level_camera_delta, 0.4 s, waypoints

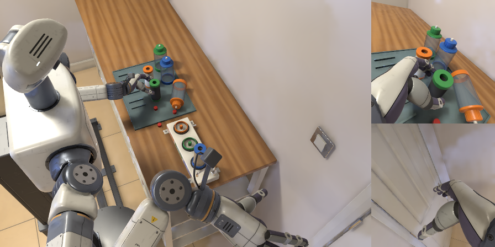R 185 603 218, 81 48 32, 43 -12 -90, 96, tips 15 -12 123, 21 106 124, 4 106 125, -13 107 122, -28 104 102. L -159 1169 1076, 78 62 11, 15 0 -99, 64, tips 15 -7 124, 24 -86 125, 6 -86 126, -10 -40 65, -21 -39 60. Base. Camera 1269, 1 81 59, 100 -1 0

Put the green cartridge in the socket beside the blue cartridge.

R499500500 L515512503500500500501t500500500i500500500m500500500r500500499l501500499
